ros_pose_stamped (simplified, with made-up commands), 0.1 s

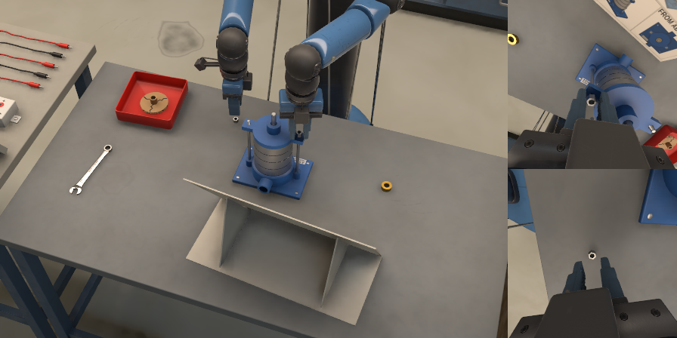R 364 -152 62, 0 0 -100, 97 23 0, 26. L 502 61 188, 0 0 -100, 34 -94 0, 21. Base. Camera 1539 325 1426, -57 -21 -79, -32 95 -1
right_pose: {position: {x: 0.3638, y: -0.1520, z: 0.0623}, orientation: {x: 0.622, y: 0.783, z: -0.001, w: 0.000}}
right_gripper: {position: 0.0263}
left_pose: {position: {x: 0.5019, y: 0.0610, z: 0.1876}, orientation: {x: 0.985, y: 0.175, z: -0.001, w: 0.000}}
left_gripper: {position: 0.0210}
base: {forward: 0.0000, left: 0.0000, turn_left: 0.000}

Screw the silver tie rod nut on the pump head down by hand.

right_pose: {position: {x: 0.3637, y: -0.1520, z: 0.0623}, orientation: {x: 0.622, y: 0.783, z: -0.001, w: 0.000}}
left_pose: {position: {x: 0.5020, y: 0.0610, z: 0.1883}, orientation: {x: 0.911, y: 0.412, z: -0.001, w: 0.000}}
base: {forward: 0.0001, left: 0.0001, turn_left: 0.000}
